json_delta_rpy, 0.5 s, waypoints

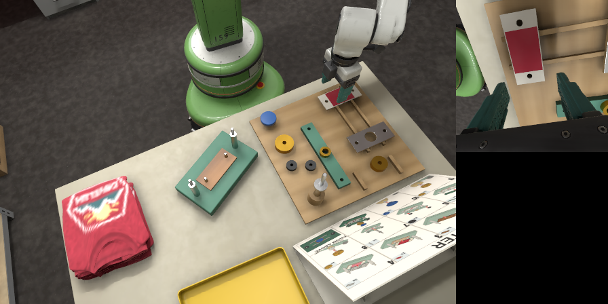R 634 180 889, -1 0 -100, 99 14 -1, 68. Base. Camera 1125 -199 1660, -46 4 -89, 28 95 -10

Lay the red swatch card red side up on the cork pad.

{"arm": {"position": {"x": -10.3, "y": 36.0, "z": -25.2}, "rotation": {"roll": 0.2, "pitch": -0.2, "yaw": -1.2}}, "base": {"forward": 0.1, "left": 0.1, "turn_left": 0.0}}
